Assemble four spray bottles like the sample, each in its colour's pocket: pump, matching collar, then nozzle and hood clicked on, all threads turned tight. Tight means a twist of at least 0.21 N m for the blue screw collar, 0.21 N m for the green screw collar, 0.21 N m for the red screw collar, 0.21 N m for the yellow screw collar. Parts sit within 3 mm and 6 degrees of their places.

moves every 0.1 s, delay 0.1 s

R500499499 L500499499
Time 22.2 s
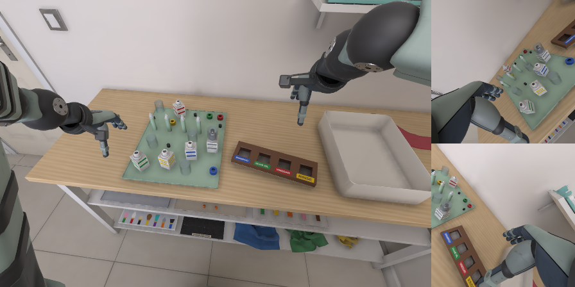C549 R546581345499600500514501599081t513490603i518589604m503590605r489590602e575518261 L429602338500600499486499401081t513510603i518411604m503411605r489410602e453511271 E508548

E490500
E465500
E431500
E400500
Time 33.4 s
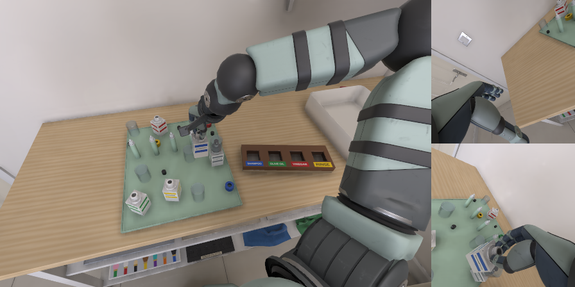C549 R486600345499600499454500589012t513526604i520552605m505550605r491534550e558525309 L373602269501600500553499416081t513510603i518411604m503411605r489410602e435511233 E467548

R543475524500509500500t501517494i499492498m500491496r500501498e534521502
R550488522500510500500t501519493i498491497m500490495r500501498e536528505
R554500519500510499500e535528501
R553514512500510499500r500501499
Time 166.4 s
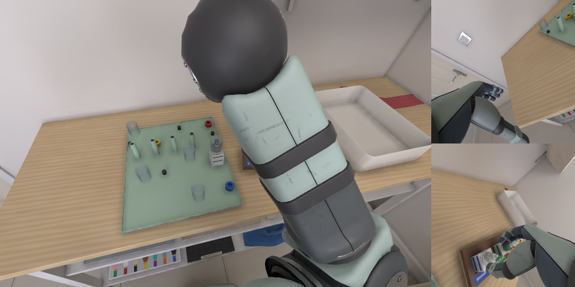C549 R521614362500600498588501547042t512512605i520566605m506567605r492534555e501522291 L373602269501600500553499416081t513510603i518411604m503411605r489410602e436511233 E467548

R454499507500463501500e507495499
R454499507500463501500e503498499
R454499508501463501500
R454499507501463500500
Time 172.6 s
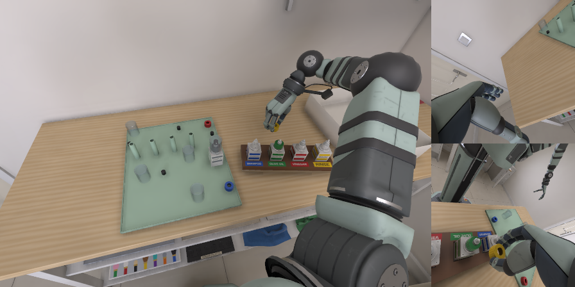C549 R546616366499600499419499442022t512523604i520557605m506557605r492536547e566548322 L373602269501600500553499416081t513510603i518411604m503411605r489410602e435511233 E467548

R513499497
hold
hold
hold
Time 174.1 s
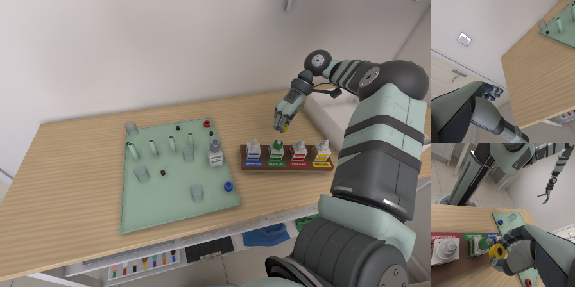C549 R551616365500600499421499438022t512522604i520557605m506557605r492537547e571551321 L373602269501600500554499416081t513510603i518411604m503411605r489410602e435511232 E467548

B491475450
B491475449
B493480460
B496489479
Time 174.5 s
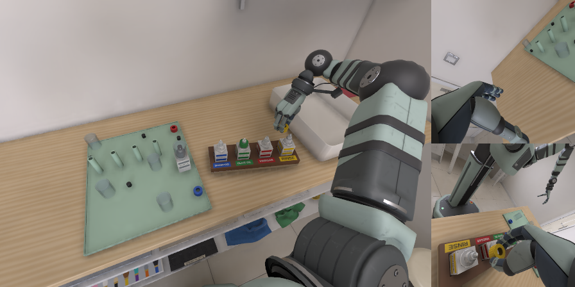C549 R550617365499600499421498438022t512522604i520557605m506557605r492537547e566551321 L373601268500600500553499415081t513510603i518411604m503411605r489410602e432511230 E467548

hold
hold
hold
hold
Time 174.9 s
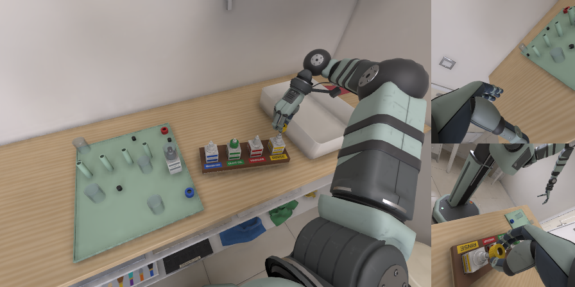C549 R550616365500600499421499438022t512522604i520557605m506557605r492537547e571551321 L372603269501600500554499416081t513510603i518411604m503411605r489410602e435511233 E467548

hold
hold
hold
hold
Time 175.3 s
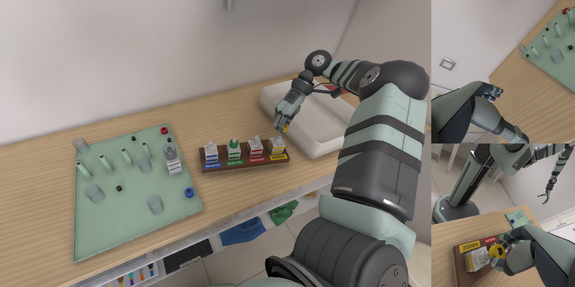C549 R550616365499600499421499438022t512522604i520557605m506557605r492537547e570551321 L373602269500600500553499416081t513510603i518411604m503411605r489410602e434511232 E467548

hold
R499507498
R499514498
R499517498e492502505
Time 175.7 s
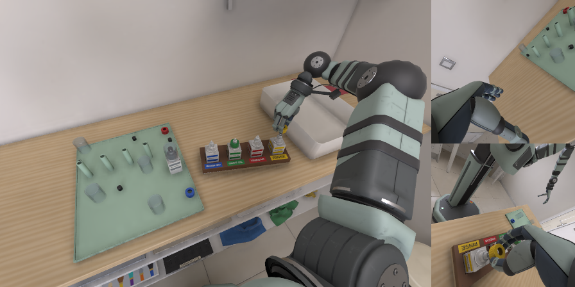C549 R550618365500600499421499438022t512522604i520557605m506557605r492537547e570552321 L373602269501600500554499416081t513510603i518411604m503411605r489410602e435511233 E467548

R499517498e493501504
R499514498e494505504
R499510498
R500505499
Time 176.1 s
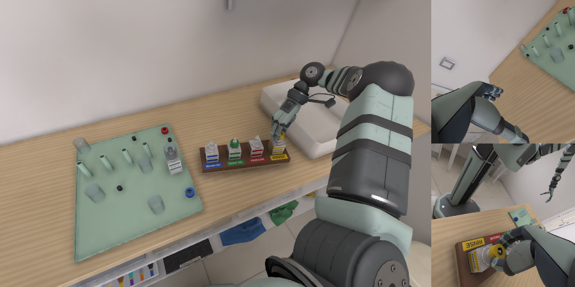C549 R550625365500600499421499438022t512522604i520557605m506557605r492537547e568553323 L373602269501600500554499416081t513510603i518411604m503411605r489410602e435511233 E467548

hold
hold
hold
R499499499500516499500t502518495i499490497m499491497
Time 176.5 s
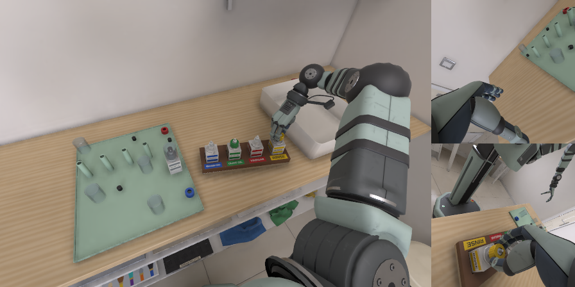C549 R550626365500600499421499438022t512522604i520557605m506557605r492537547e567554324 L373602269501600500554499416081t513510603i518411604m503411605r489410602e435511233 E467548

R498499499500533499500t502519495
R498499498500545500500
R500499499500551500500t502519494e486462485
R501499500500553499500
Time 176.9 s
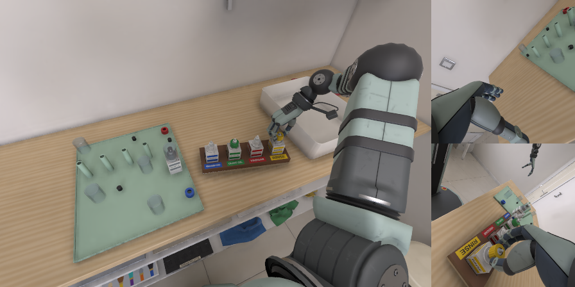C549 R549626365500600498401500485021t512522605i521556605m505556605r492537547e563545321 L373602269501600500554499416081t513510603i518411604m503411605r489410602e435511233 E467548

R501499500501553499500
R500499500501553499500
R500499499501553499500
R500500499501553499500
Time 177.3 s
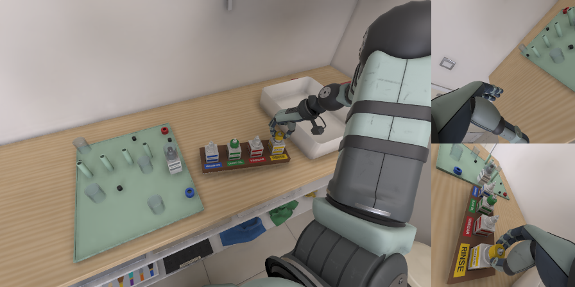C549 R550627365500600497420502560021t512523604i521556605m505556605r492537547e556530313 L373602269501600500554499416081t513510603i518411604m503411605r489410602e435511233 E467548

R499500499501553499500
R499500498501553499500
R499500498501553500500
R499499499501552500500
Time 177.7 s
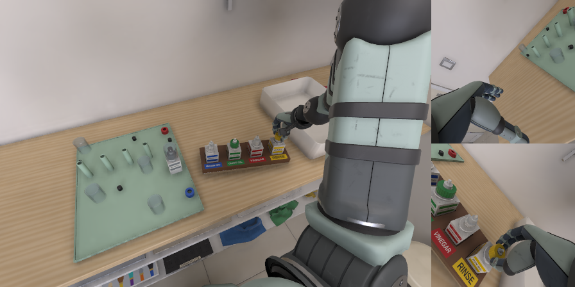C549 R550627365501600498486502599021t511523604i521556605m505556605r492537547e541521308 L373602269501600500554499416081t513510603i518411604m503411605r489410602e435511233 E467548

R499499499501551500500
R499500499501552500500
R499500498501554500500
R499499498501554500500t504519494i498490497
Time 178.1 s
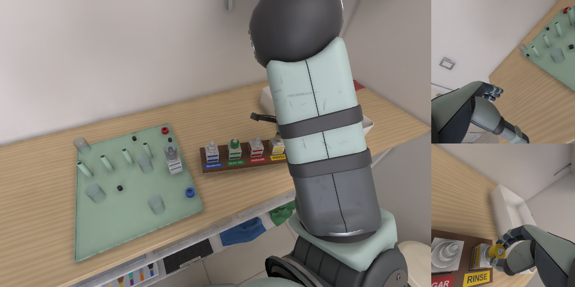C549 R550627364500600498558501581021t511523604i521556605m505556605r492537547e517522305 L373602269501600500554499416081t513510603i518411604m503411605r489410602e435511233 E467548

R500500499501554500500
R500500500500554500500
R500500499500554500500
R500500499500554500500
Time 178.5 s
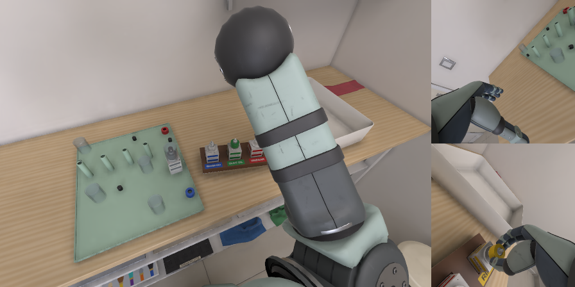C549 R550627364501600499599500515021t512522604i521556605m505556605r492537547e507529307 L373602269501600500554499416081t513510603i518411604m503411605r489410602e435511233 E467548

R500500499500553500500
R500500499500553501500
R501500499500553501500
R501500500500548500500
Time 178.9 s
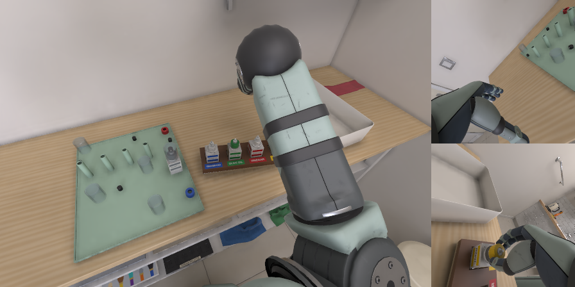C549 R550627364501600499580499440021t512522604i521556605m505556605r492537547e515537318 L373602269501600500553499416081t513510603i518411604m503411605r489410602e435511233 E467548

R501500500500541500500
R500500499500525501500
R500500498500509501500
hold
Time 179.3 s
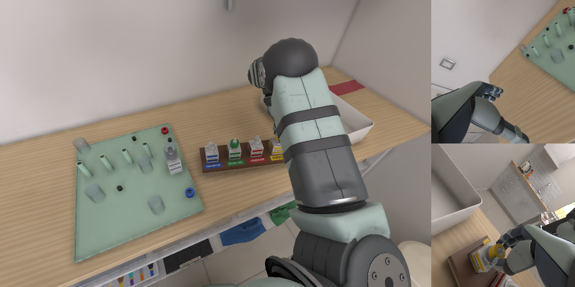C549 R550627365501600499541499409021t512523604i521556605m505556605r492537547e526544325 L373602269501600500553499416081t513510603i518411604m503411605r489410602e435511233 E467548

hold
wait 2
Rt502511497i499494498m500495498
R501500499t500501500i500499500m500499500
Rt500499500i500501500m500501500
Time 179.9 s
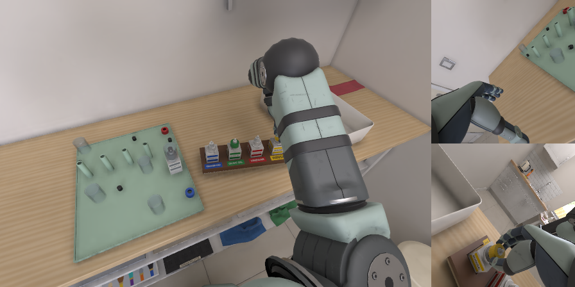C549 R550627365500600499542499409022t512522604i521557605m505557605r492537547e526544325 L373602269501600500554499416081t513510603i518411604m503411605r489410602e435511233 E467548

R501500499501498500500
R500500499501484499500t500499500i500501500m500501500
R500499498500468499500i500501500m500501500
R499498498500456500500t500496500i500505500m500505500
R499498498500450500500t500494500m500506500r500498503e467482476
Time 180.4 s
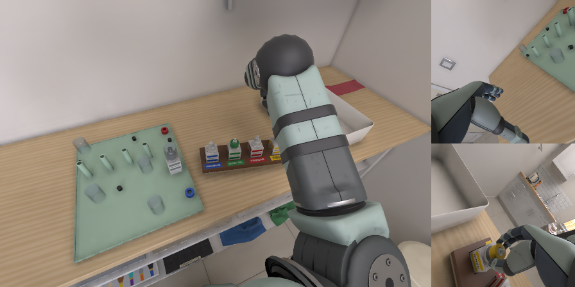C549 R551628364501600499562499422026t512520605i521558605m505558605r492537547e521542322 L373602269501600500554499416081t513510603i518411604m503411605r489410602e435511232 E467548

R500498497500448500500t500496500i499504500r500499504
R500499497500448500500m500501500r500499504
R500499499500448500500r500499505
R501499500500448500500
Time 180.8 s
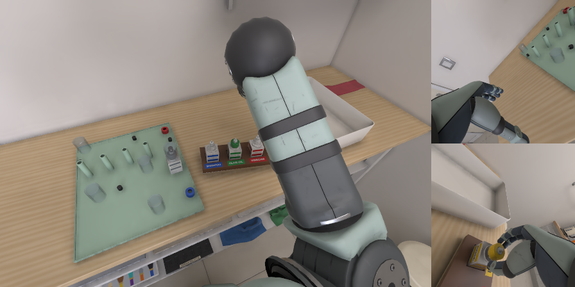C549 R550627364500600499599500486036t512516605i520563605m505564605r492535551e510533312 L373602269501600500554499416081t513510603i518411604m503411605r489410602e436511233 E467548

R501499500500447500500r500499503
R502499500500447500500
R501499501500447500500r500500501e519486497
R501500501500448500500
